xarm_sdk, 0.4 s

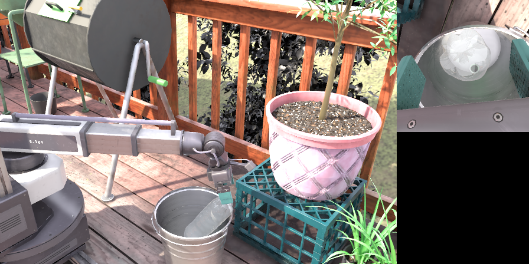R 456 -583 354, 15 -21 -96, -82 -57 0, 94. Camera -381 -1189 1135, 66 58 -48, 66 -75 0
arm.set_servo_cartesian([456.3, -582.9, 353.5, -179.8, -15.3, -55.3])
arm.set_gripper_position(850)

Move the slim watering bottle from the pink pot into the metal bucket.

arm.set_servo_cartesian([456.5, -583.0, 402.3, -179.8, -14.6, -55.3])
